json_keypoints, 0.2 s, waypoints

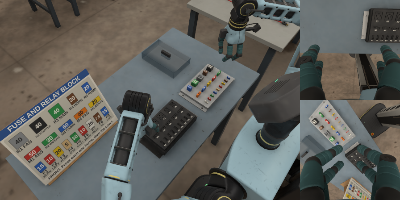R 332 -249 354, 0 0 -100, -77 63 0, 27, tips 19 -21 131, 19 21 131, -19 22 131, -19 -22 131. L 379 206 253, 0 0 -100, 0 -100 0, 112, tips 19 66 131, 19 -66 131, -19 -66 131, -19 66 131. Base. Camera 96 461 1026, 39 -42 -82, -75 -66 -2
{"right": {"points": [331.7, -248.2, 473.8, 349.8, -263.5, 353.9, 313.8, -233.9, 353.8], "thumb": [18.6, -21.3, 130.9], "index": [18.6, 21.5, 131.1], "middle": [-18.6, 21.5, 131.1], "ring": [-18.6, -21.5, 131.1]}, "left": {"points": [379.0, 205.9, 373.3, 378.8, 139.7, 253.5, 378.8, 271.4, 253.1], "thumb": [18.6, 66.1, 131.0], "index": [18.6, -66.0, 131.1], "middle": [-18.6, -66.0, 131.1], "ring": [-18.6, 66.1, 131.0]}, "base": [0.0, 0.0, 0.000]}

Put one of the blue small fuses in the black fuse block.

{"right": {"points": [331.9, -249.6, 473.6, 350.3, -264.8, 353.6, 313.8, -234.8, 353.5], "thumb": [18.6, -21.5, 131.2], "index": [18.6, 21.8, 131.4], "middle": [-18.6, 21.8, 131.5], "ring": [-18.6, -21.8, 131.4]}, "left": {"points": [379.0, 204.8, 373.5, 378.9, 138.8, 253.6, 378.8, 270.5, 253.3]}, "base": [0.1, 19.2, 0.000]}
